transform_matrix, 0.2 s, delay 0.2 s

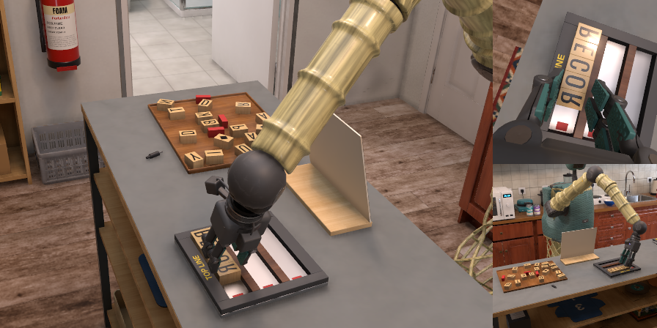R 853 -147 64, -4 -42 -91, -99 10 0, 45. Base. Camera 1303 589 752, -47 -72 -51, -85 53 4
matrix: -0.095 -0.995 -0.042 0.853 -0.901 0.104 -0.421 -0.147 0.423 -0.002 -0.906 0.064; gripper: 0.045
base: 0.000 0.000 0.000

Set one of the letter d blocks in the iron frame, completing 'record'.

matrix: -0.117 -0.992 -0.050 0.834 -0.899 0.127 -0.420 -0.201 0.423 -0.004 -0.906 0.088; gripper: 0.052
